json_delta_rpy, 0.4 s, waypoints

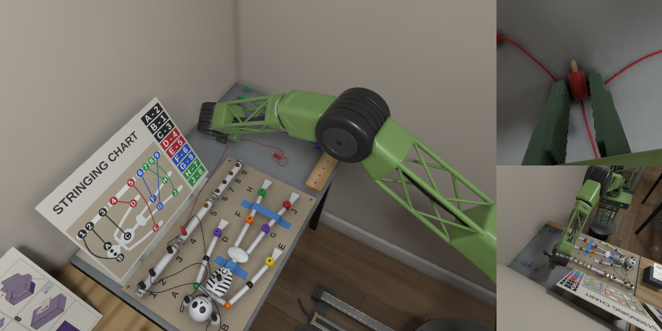R 1101 -273 4, 3 -52 -86, -100 -6 0, 21. Base. Camera 647 474 979, 28 -54 -80, -89 -46 0

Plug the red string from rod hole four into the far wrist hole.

{"arm": {"position": {"x": 0.1, "y": 0.0, "z": -1.0}, "rotation": {"roll": 0.1, "pitch": 0.0, "yaw": 0.0}, "grip": 0.00}}
